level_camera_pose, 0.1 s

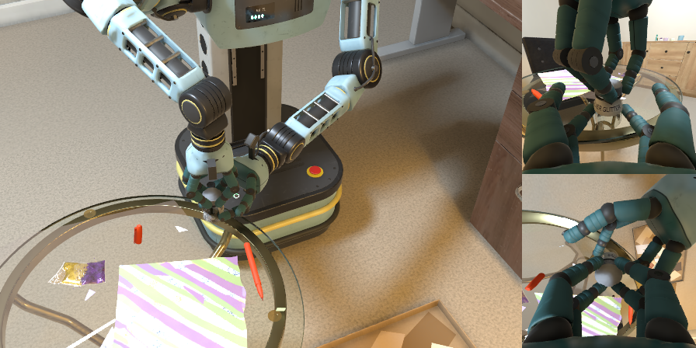R -94 888 873, 0 100 0, 99 0 17, 13, tips 20 -14 130, 19 15 130, -19 10 129, -19 -10 129. L -91 912 881, -63 0 -78, -78 0 63, 112, tips 19 66 131, 19 -66 131, -19 -27 135, -19 25 135. Camera 1550, 0 69 72, 100 0 0
R476722468500600500599500517013t500500500i500500500m500500500r500500500 L477728470437500422422500563112t500500500i500500500m500500500r500500500

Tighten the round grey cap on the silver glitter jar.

R476723468500600500600500508001t498524487i500465478m500469479r500530479 L477728470438500422422500562112m500515496r500486497
